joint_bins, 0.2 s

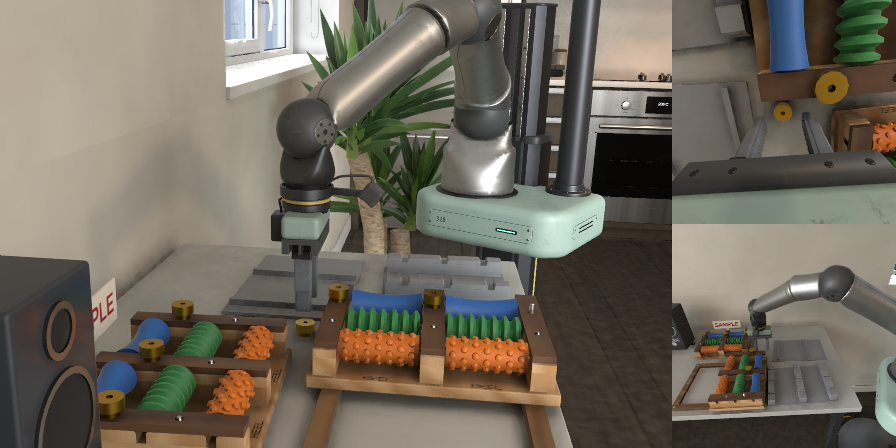R joints -24 56 -32 72 31 61 48, 677 75 58, -1 0 -100, 86 51 0, 43. Torso joints 477. Base. Camera 1411 676 409, -77 -58 -26, -61 80 2

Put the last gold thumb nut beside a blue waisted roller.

128 131 129 130 130 121 129 101 128 128 128 128
